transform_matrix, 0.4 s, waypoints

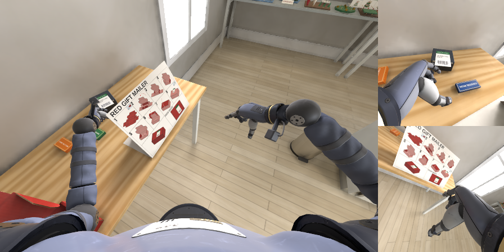R 449 -197 1023, 10 10 -99, 70 70 14, 71, tips 15 -12 123, 15 105 124, 7 43 74, -10 40 66, -21 40 59. L 605 409 915, 59 -35 -73, -50 -86 0, 51, tips 15 -2 124, 15 -92 125, 6 -44 75, -10 -40 67, -21 -39 59. Base. Head 0 55. Camera 122 0 1490, 57 0 -82, 0 -100 0
right matrix: -0.705 0.702 0.103 0.449 0.710 0.698 0.099 -0.197 -0.003 0.143 -0.990 1.023; gripper: 0.071; thumb: 0.015 -0.012 0.123; index: 0.015 0.105 0.124; middle: 0.007 0.043 0.074; ring: -0.010 0.040 0.066; little: -0.021 0.040 0.059
left matrix: 0.627 -0.505 0.594 0.605 -0.367 -0.863 -0.346 0.409 0.687 -0.001 -0.726 0.915; gripper: 0.051; thumb: 0.015 -0.002 0.124; index: 0.015 -0.092 0.125; middle: 0.006 -0.044 0.075; ring: -0.010 -0.040 0.067; little: -0.021 -0.039 0.059
base: 0.000 0.000 0.000
head: 0.000 0.959

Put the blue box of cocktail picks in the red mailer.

right matrix: -0.705 0.702 0.103 0.449 0.709 0.698 0.099 -0.196 -0.002 0.143 -0.990 1.023; index: 0.015 0.106 0.124
left matrix: 0.528 -0.720 0.451 0.694 -0.545 -0.694 -0.470 0.367 0.651 0.003 -0.759 0.845; middle: 0.007 -0.044 0.075; ring: -0.010 -0.040 0.066
head: -0.001 0.959
